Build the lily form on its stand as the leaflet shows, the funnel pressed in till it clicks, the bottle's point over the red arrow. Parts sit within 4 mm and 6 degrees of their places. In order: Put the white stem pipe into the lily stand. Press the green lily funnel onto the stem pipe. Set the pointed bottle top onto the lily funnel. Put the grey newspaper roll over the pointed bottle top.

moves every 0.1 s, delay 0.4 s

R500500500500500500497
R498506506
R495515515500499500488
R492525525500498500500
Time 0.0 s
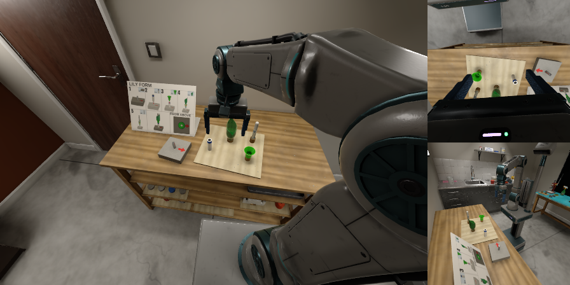C548 R515592343500600500400500508110e544517262

R489532532500497500490
R487536536500496500500
R487538537501496500490
R487538537501496500500
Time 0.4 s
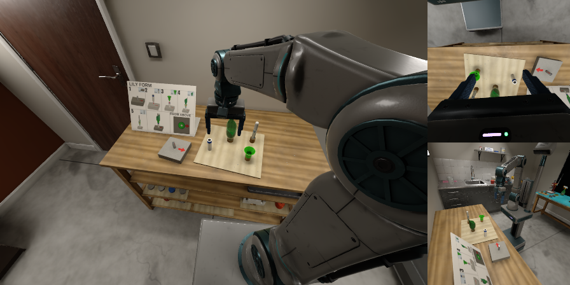C548 R514597347500600499400500507097e543517265

R487537537501496500490
R487538537501495500500
R488539536501495500491
R488540534500496500500
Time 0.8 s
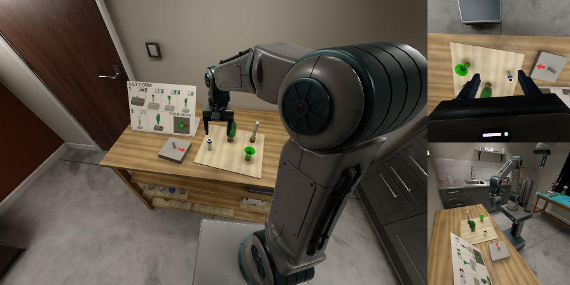C548 R508614364500600499400500501077e538522289

R489541533500496500497
R491537527501497500500
R494530517
R497519508501499501500
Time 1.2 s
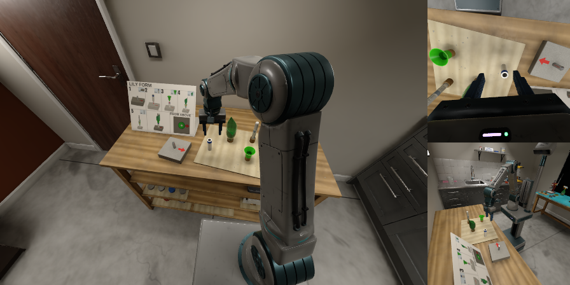C548 R503629378500600499400500495058e534528304

R499508503
hold
hold
hold
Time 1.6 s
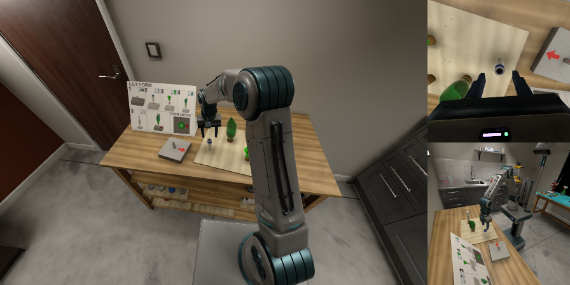C548 R499644387500600499400500492055e530539318

R501501500
R500508500
R500516501
R499524501500500499500
R500527501
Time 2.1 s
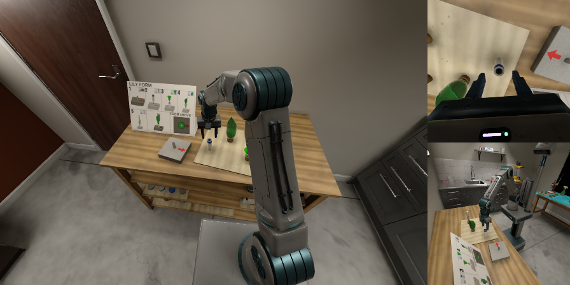C548 R499645388500600500400500491055e530540319

R500525501
R501518501
R500509500
hold
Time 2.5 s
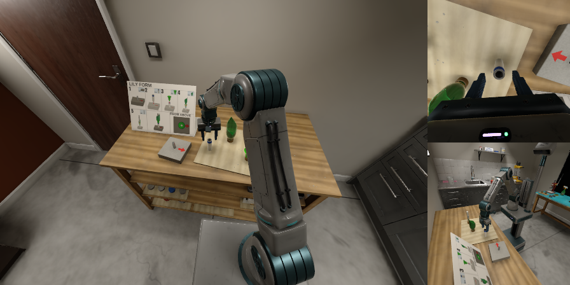C548 R499651388500600500400500492055e528542322

hold
R501500500500500500460
R500500500500500500460
R500500500500500500460
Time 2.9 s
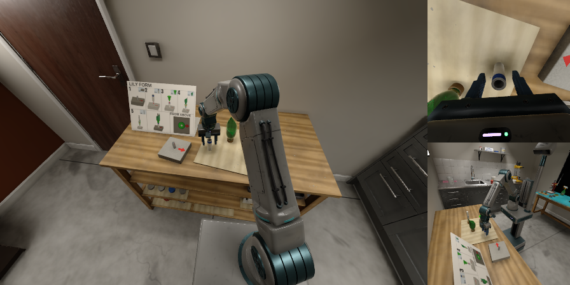C548 R499659388501600500400501492055e527546325

hold
hold
R500500500500500500480
hold
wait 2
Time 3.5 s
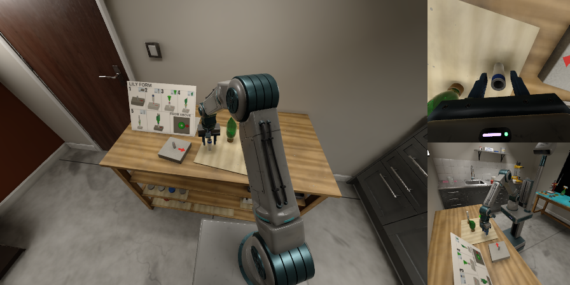C548 R499659388501600500400501492024e527546325

hold
R500488500
R500476500
R495469499
R487469499
R473471499
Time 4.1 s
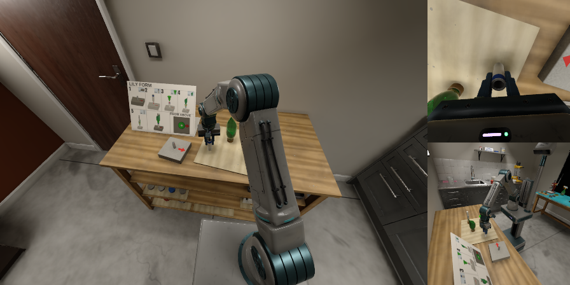C549 R499657388501600500400501492024e527545325

R461475498
R453479497
R451481497
R451483497
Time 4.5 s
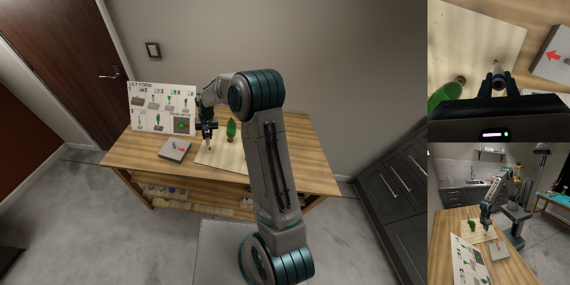C548 R493644388501600500400501492024e526541320

R451486497
R450489497
R452493498
R464501498
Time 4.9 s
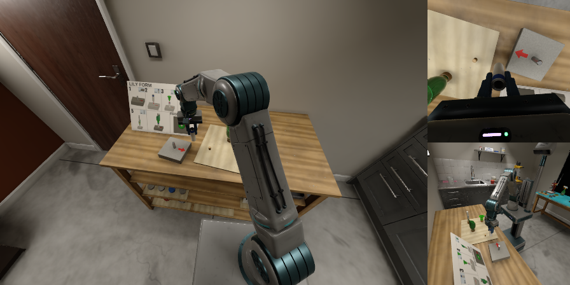C548 R472636387501600500400501492024e517543319

R477508499
R490507500
R497503500
hold
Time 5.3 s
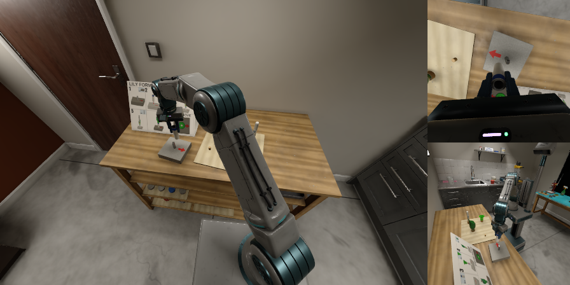C548 R453633386501600500400501491024e507550321

hold
R500507499501500500500
R499515498
R499518499
R500517500
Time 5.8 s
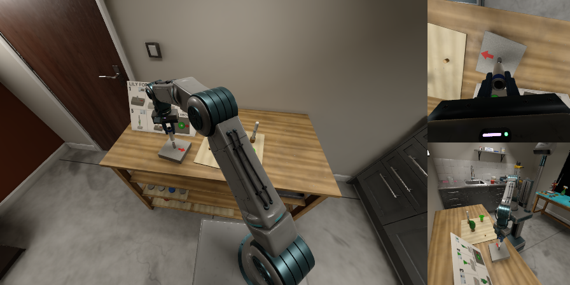C548 R450635386501600500400501492024e505552321

R500518500
R500519499
R500519499
R501517499
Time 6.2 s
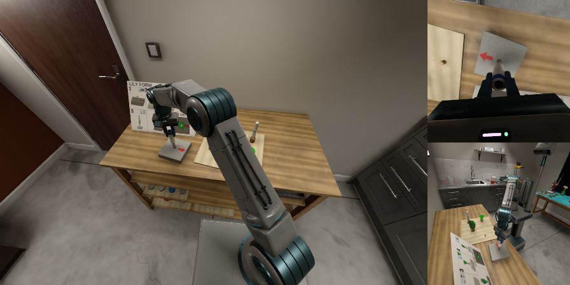C548 R450640385501600501400501492024e504553322

R501514499
R500510499
R500506499
hold
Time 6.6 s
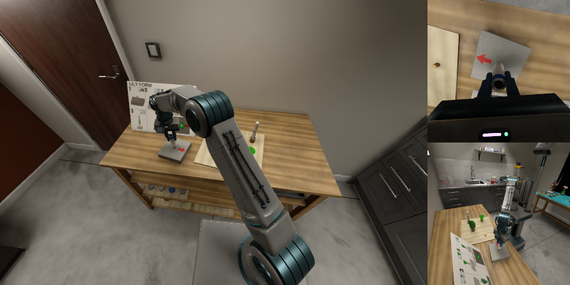C548 R450649385501600501400501492024e503556324

hold
R500500500500500500500
hold
hold
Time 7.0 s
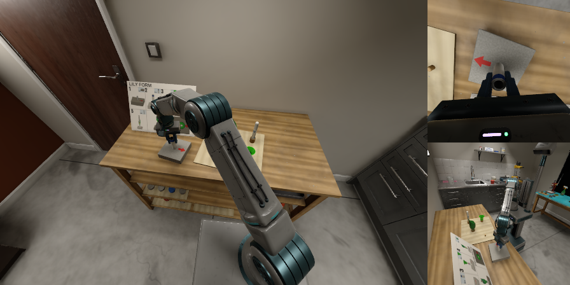C548 R450652385501600501400501492024e502557324

hold
R500500500500500500521
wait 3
R500495500
R500483499
R502474498
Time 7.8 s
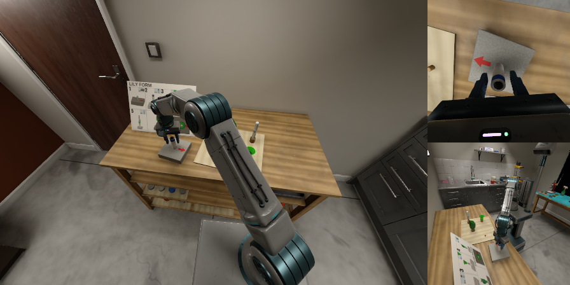C548 R450653385501600501400501491045e502557324

R508473498
R518478497499500500505
R534485495
R548491493500500500504
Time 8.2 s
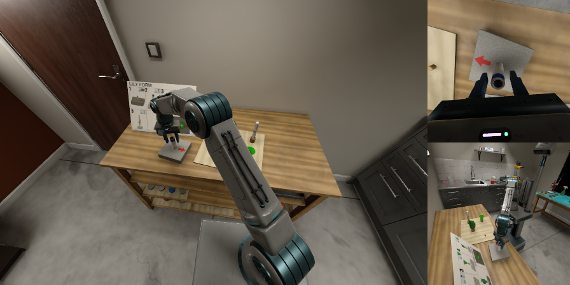C549 R450648385501600501400501492045e503555322

R554496493
R554499492500500500505
R554501492
R555501492499500500505
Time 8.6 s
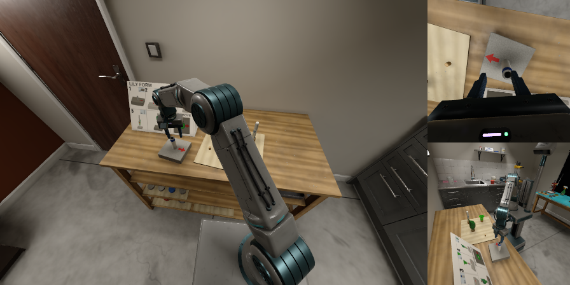C548 R461640383501600501400501491054e512545318

R555502492
R555503492500500500505
R555503492
R555503492499501499505
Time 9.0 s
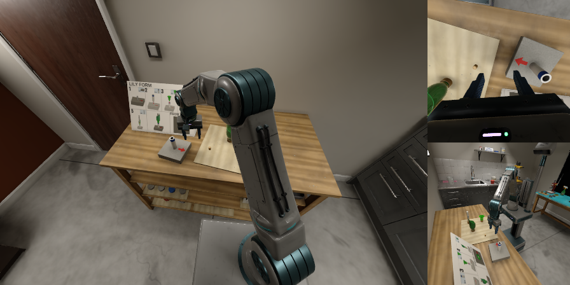C548 R484640380500600501400500491064e525536313

R555504492
R554504492500500500505
R554505492
R554507492500500500505
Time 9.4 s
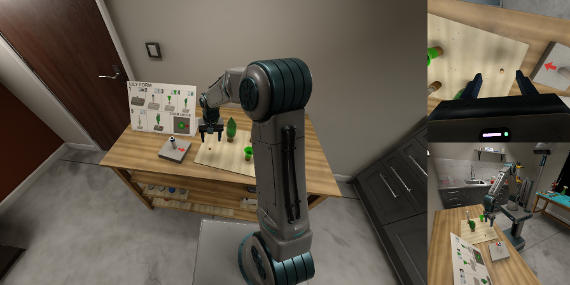C548 R508641377500600501400500491074e535531309

R554510492
R548512493
R536514495499500499500
R522513497
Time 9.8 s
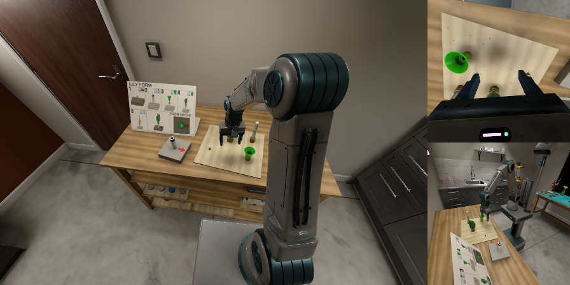C548 R528642374500600501400500492079e542529306

R509508498
R502502499
hold
hold
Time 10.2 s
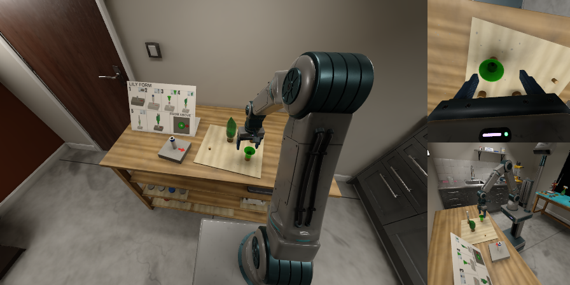C548 R548648371500600500400500492084e549529307

R501508501
R501516502
R501519502500500501500
R501516501
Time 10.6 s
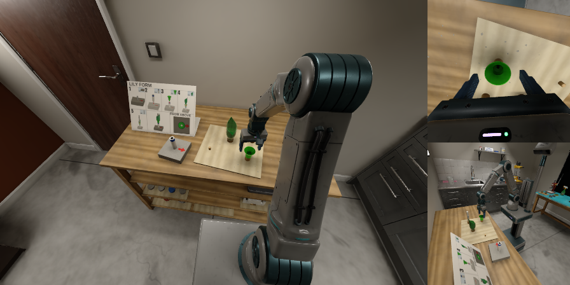C548 R551650371501600500400501492084e550530307

R501509500
R500503500
hold
R500499500500500500462
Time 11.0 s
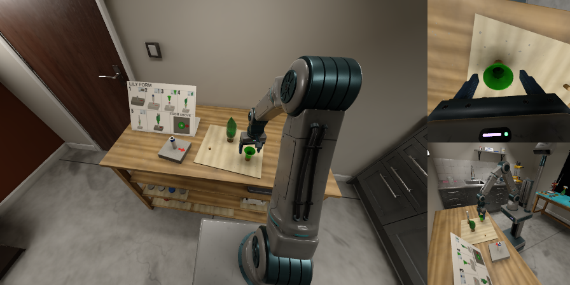C549 R551656371500600500400500492084e551532311

hold
R500500500
hold
hold
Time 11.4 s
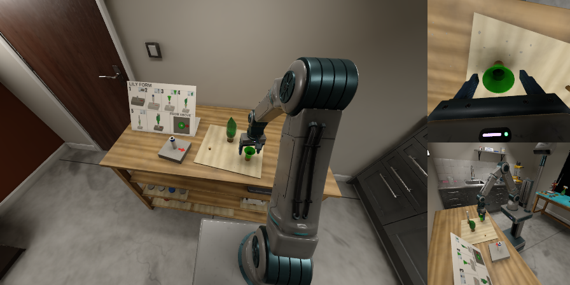C548 R551657371500600500400500492084e551533313

hold
R500488500
R499475500
R493470501
R484473502
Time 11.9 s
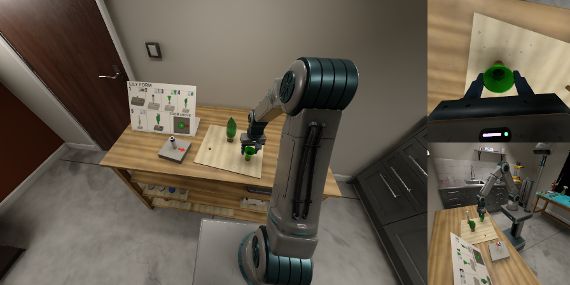C548 R551657371500600500400500492058e551533313

R469477505
R455479506
R448482507
R447484508
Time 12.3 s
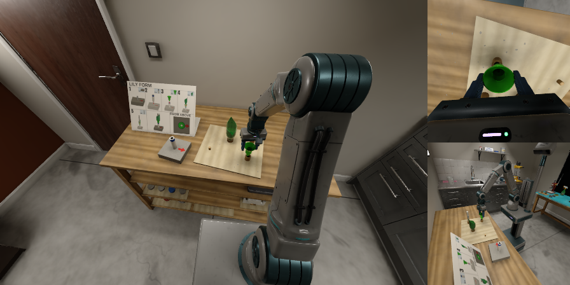C548 R549648372500600500400500492058e550530308

R448486508
R447487508
R446488508
R446488508
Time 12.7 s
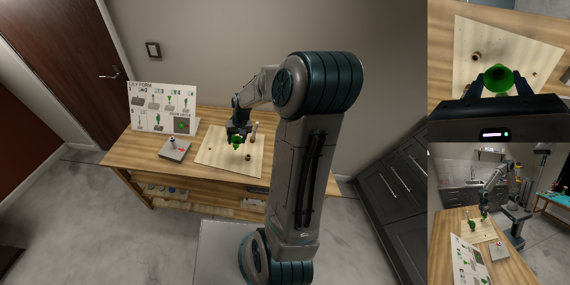C548 R527638375500600500400500492058e542528305

R446489508
R446489508
R446489508
R447489507
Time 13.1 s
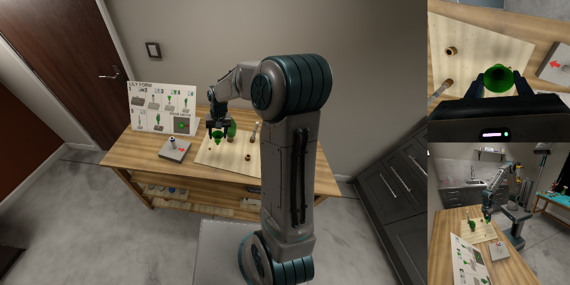C548 R504633378500600500400500492058e533530307

R447491507501500501500
R446492508
R446494508
R448497507
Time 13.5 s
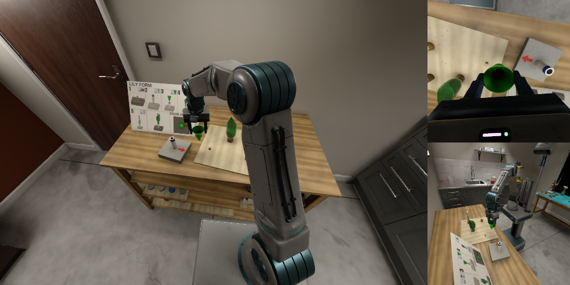C548 R483628381500600500400500492058e526534311

R459503506
R472508504
R486506502
hold
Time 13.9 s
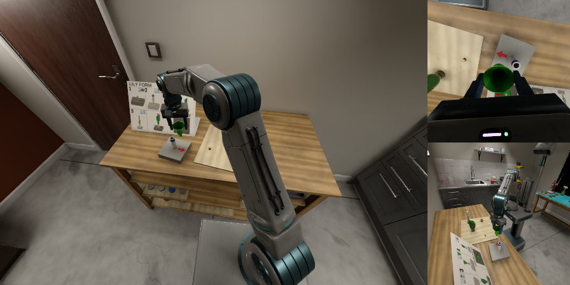C548 R460625384500600500400500492058e514542316

hold
R501500500
hold
hold
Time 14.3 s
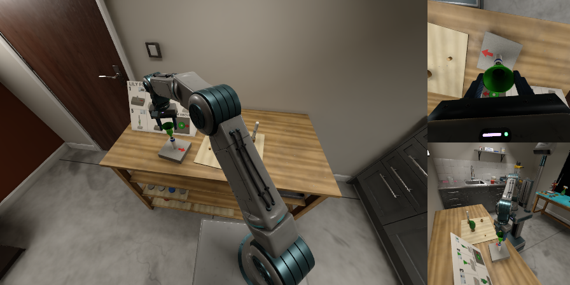C548 R450627385499600500400500492058e506550320

R501507501
R501514501500500499500
R501517501
R500514500
R500512500
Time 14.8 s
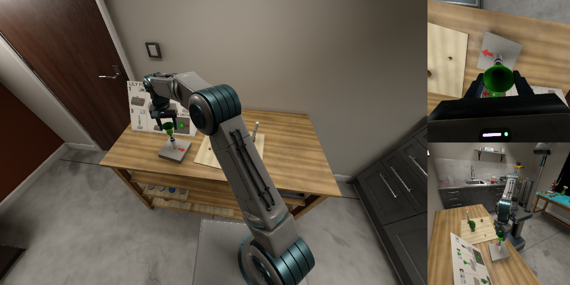C548 R450627386499600500400499492058e506550320

R500513500
R500513500
R500511500
R500511500
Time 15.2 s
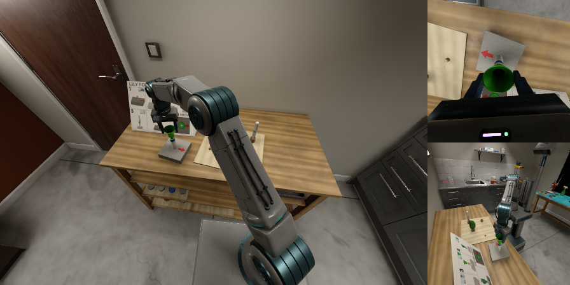C548 R450634386500600500400500492058e505552321

R500515500
R500515500
hold
hold
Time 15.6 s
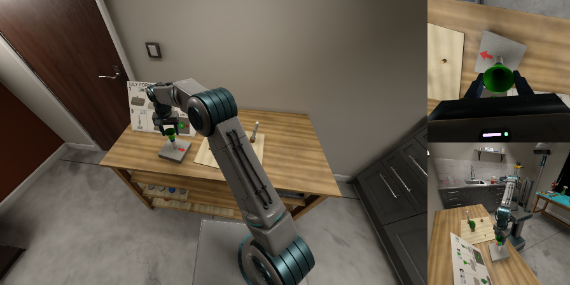C548 R450638386500600501400500492058e504553322

R500507500
R500502500
R500497500
R501493499
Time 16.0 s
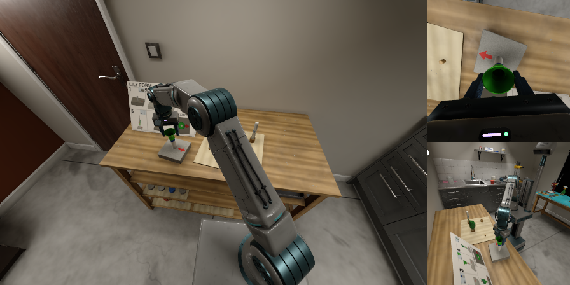C548 R450639386500600501400500492058e504553323

R501493499
hold
R500499500
hold
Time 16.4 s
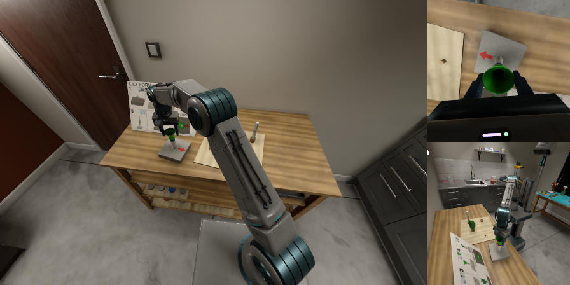C549 R450637386500600500400500492058e505553322

hold
hold
R500504500
R500507500
R500506500
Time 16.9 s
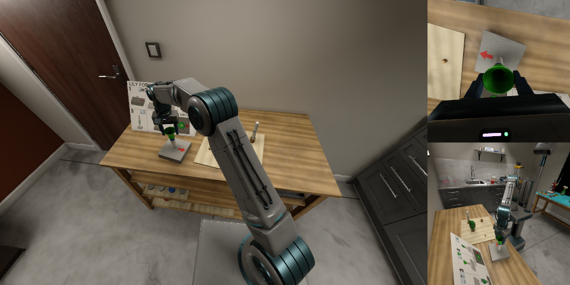C548 R450636386500600500400500492058e505552322

R500503500500500500522
hold
hold
hold
R501497500
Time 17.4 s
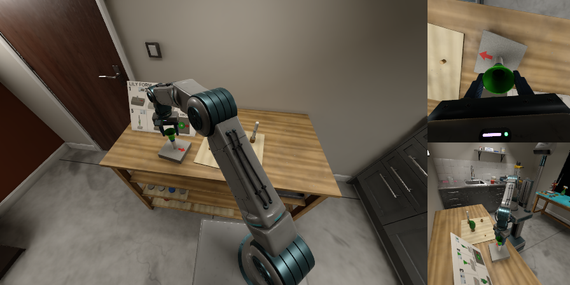C548 R450638386500600500400500492058e505553322

R501487500
R502477500
R511474502
R524478505500499500503
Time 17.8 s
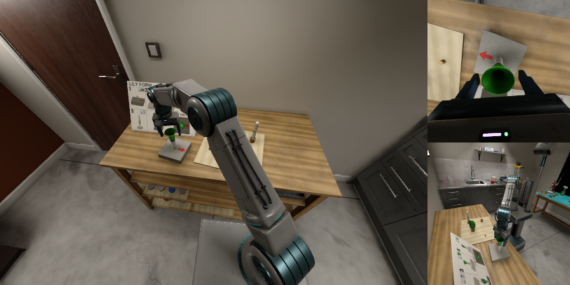C548 R450639386500600500400500492080e505553322

R539483510500498500500
R549488512500497500500
R554492513
R555494513500498500500
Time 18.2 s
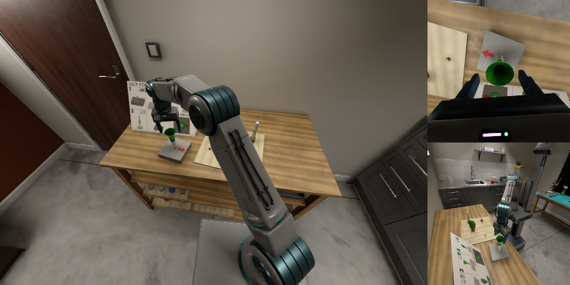C548 R452631386500600500400500492080e507550321

R554495513499497499500
R554496513499497499503
R554497513500497500500
R555497513500497500500
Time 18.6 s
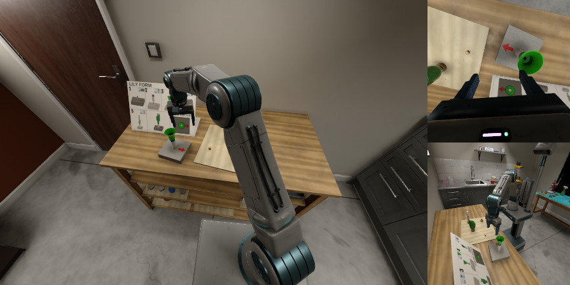C548 R471625391500600501401500488083e517543319

R555498513500497500500
R554501514500497500500
R553503514500497499500
R551505512500498499503
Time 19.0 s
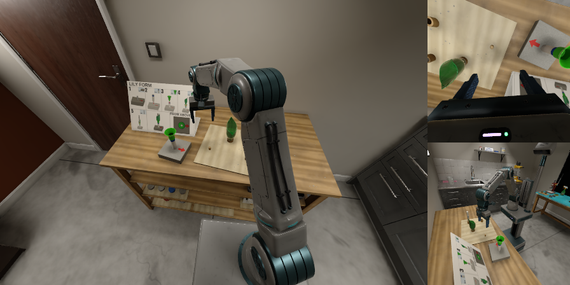C549 R494624397500600500401500484086e529540319

R540510509
R527513506500499500500
R513509503
hold
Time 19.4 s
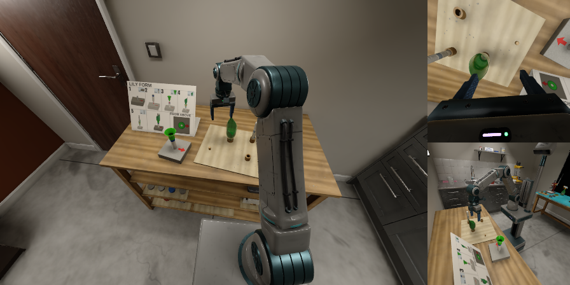C548 R521624404500600500402500479086e540540322

hold
hold
hold
hold
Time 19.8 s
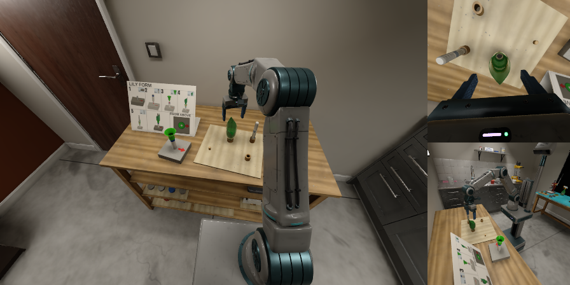C549 R530628406500600500403500478089e544541323

R500508501500501500500
R499518501500502500500
R499527500499503500500
R498532500500504500500
R499534500500504500500
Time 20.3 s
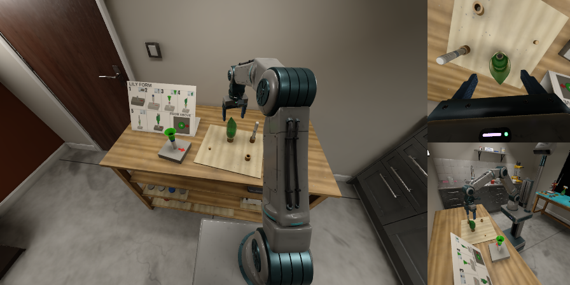C548 R530628406500600500402500478089e543541324

R499532500
R500526500
R500518500
R500509500
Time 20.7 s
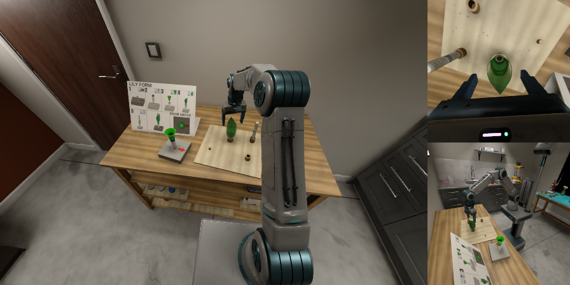C548 R530640406500600500401500483089e543546328

hold
hold
R500500500500500500460
R500500500
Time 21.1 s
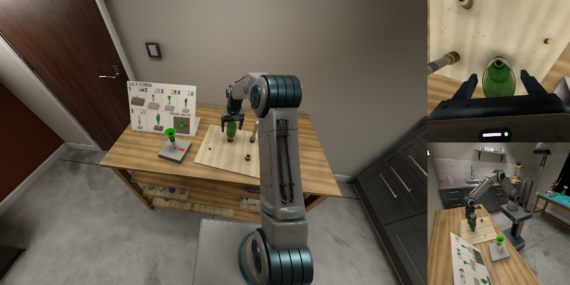C548 R530650406500600500401500484089e542548330

hold
hold
hold
hold
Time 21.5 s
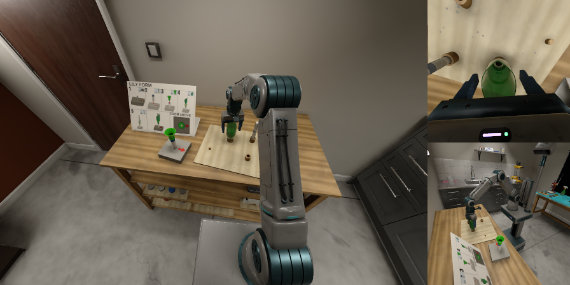C548 R530651406500600500401500484069e542549331

R500487500
R498474499500501500500
R490467497500507500500
R480467495500514500500
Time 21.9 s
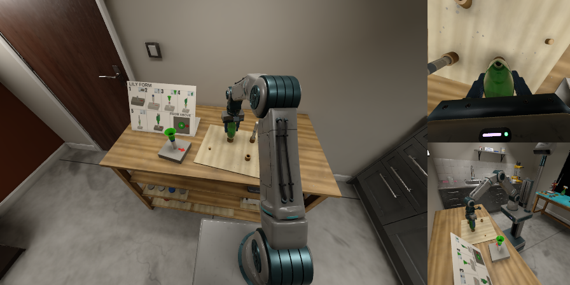C548 R530651406500600500401500484052e542549331

R471471493500521500500
R465475491500528500500
R461479490500531500500
R460480490500531500500
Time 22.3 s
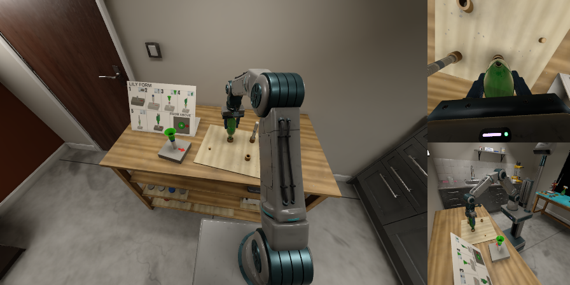C548 R528642406500600500401500488052e541545327

R460481490500532501500
R460481490500532501500
R459482490500531500500
R459482489500532500500
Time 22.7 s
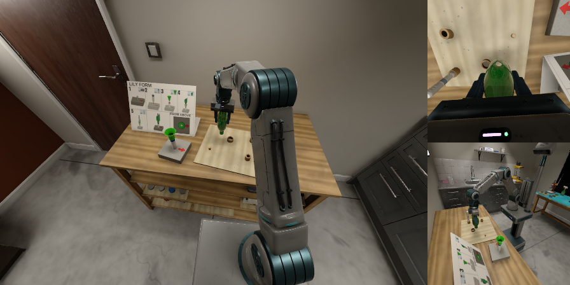C548 R511630401500600500405501532052e530541321

R459482489500532500500
R459482490500532501500
R459483490500532501500
R460482490500532500500
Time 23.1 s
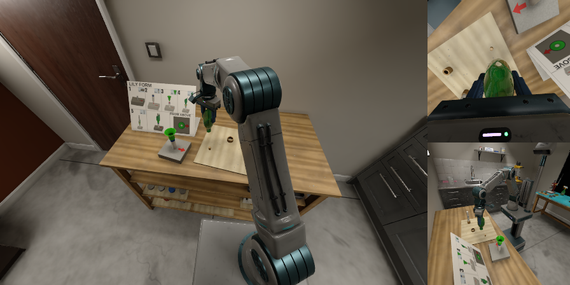C548 R494621397500600499430501572052e521540316

R459482489500531500500
R459483489500531500500
R459486490500531500500
R460489490501528501500
